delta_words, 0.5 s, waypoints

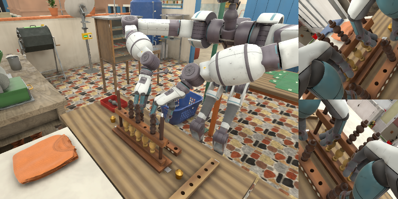R -39 488 792, -9 99 -6, -37 -9 -92, 33, tips 21 31 153, 34 85 154, 9 85 154. L 62 487 679, -6 99 -9, 96 9 27, 31, tips 22 -33 154, 34 -84 154, 9 -84 155. Base. Camera 623, 0 49 87, 100 0 0

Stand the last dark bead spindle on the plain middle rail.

R left 2 down 30 near 1 tipaway 0 close 10t500505500i500494500m500495500 L left 1 down 30 close 15t500492500i500508500m500508500 B500500500
